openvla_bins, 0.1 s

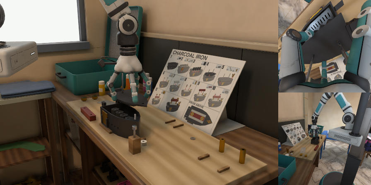R -37 8 965, 1 96 29, 86 -16 49, 109, tips 0 -59 147, 111 -38 130, 41 53 148, -38 49 147, -114 -38 127. Base. Camera 428, -1 -96 -29

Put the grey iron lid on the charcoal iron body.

128 128 128 128 128 128 152 128 128 128 128 128 128 128 128 128 128 128 128 128 128 128 128 128 128
